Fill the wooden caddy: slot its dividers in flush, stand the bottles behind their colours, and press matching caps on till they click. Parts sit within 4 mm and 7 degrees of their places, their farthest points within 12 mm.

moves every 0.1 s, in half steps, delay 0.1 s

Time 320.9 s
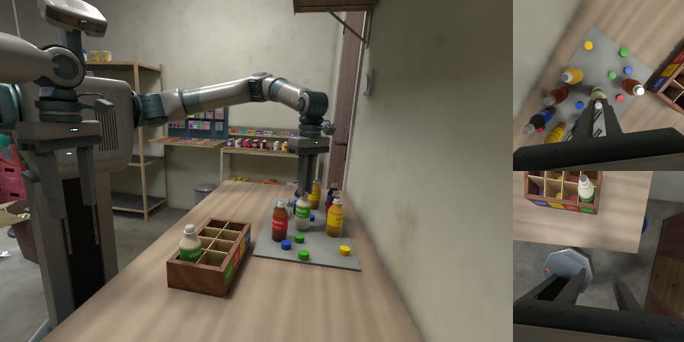C514 R412556371500600500478500402060e361486303 L542562439500600500415500447019e503479514

L480366481e482438480
L464372463e482440468
L446384445e483442455
L428406427e483448444
L416430414e484454434
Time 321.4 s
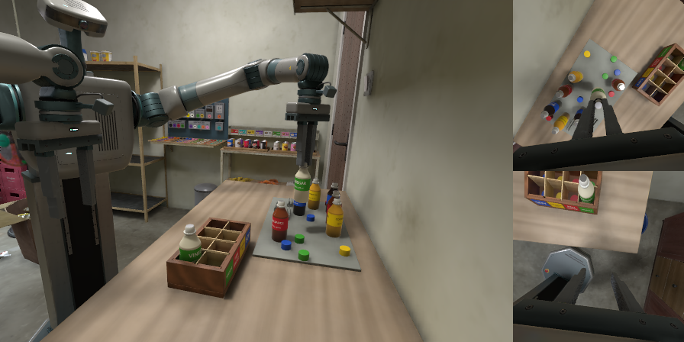C514 R412556371500600500478500402060e362486303 L537540434500600500415500447019e500468511

L407456405e486464425
L403472397e486470419
L400482396e487476414
L400486396e483478409
L400486396e480478406
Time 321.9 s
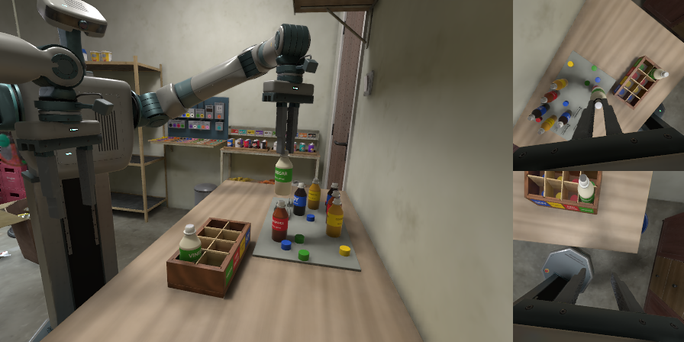C514 R412556371500600500478500402060e362486303 L518530413501600500415501447019e497459494

L400488396e477482402
L400488396e472482400
L400488396e467484397
L400488396e463486396
L401490398e460490395
